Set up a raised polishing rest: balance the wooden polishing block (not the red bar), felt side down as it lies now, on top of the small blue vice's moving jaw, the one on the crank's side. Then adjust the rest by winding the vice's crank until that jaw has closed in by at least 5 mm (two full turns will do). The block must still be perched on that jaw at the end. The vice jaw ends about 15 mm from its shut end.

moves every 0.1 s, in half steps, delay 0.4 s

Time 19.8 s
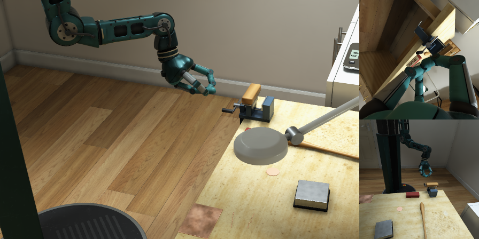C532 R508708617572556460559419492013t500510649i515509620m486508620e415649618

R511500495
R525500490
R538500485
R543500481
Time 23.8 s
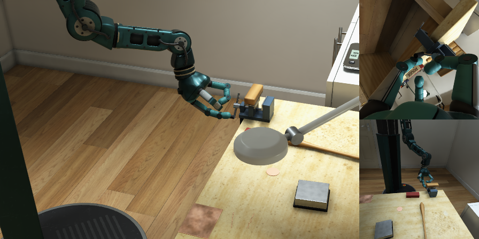C532 R520720611572556460558419491011t500501652i517510613m483510613e428646619

R501422504
R487428468
R476456439t500502499
R471490425
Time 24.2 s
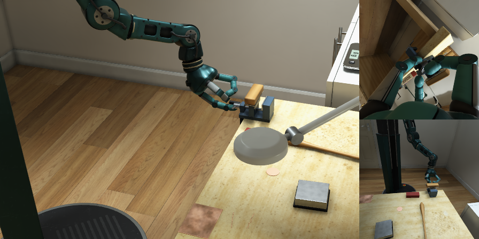C532 R525718625572556460558419491011t500499653i517510613m483510613e438642626

R474530433t500502499
R482562454
R496578491
R510574525t500500501
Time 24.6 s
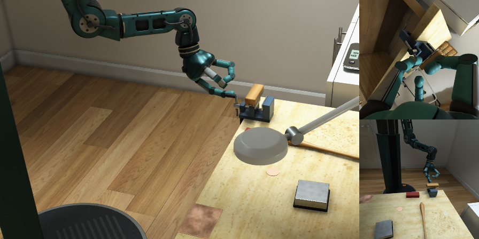C532 R522706617572557461559420491011t500499653i517510613m483510613e430646622

R524548557t500499501
R529516575
R527474569
R520440552t500499500
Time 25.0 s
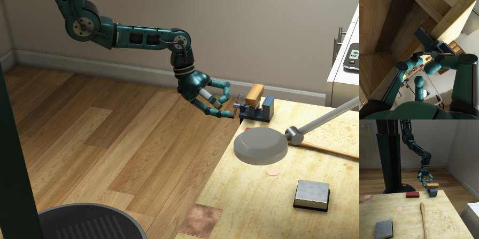C532 R520721611572556460558419491011t500502652i517510613m483510613e431646620

R506422515
R491424477
R478448445t500502499
R470478428
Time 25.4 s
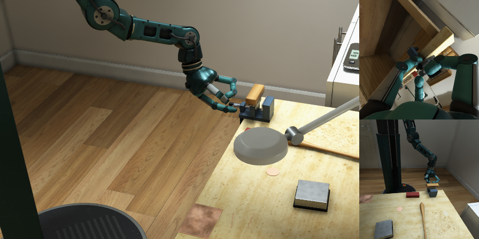C532 R525719624572556460558419491010t500499653i517510613m483510613e438642626

R471520429t500502499
R479554446
R493576480t500501500
R506580515
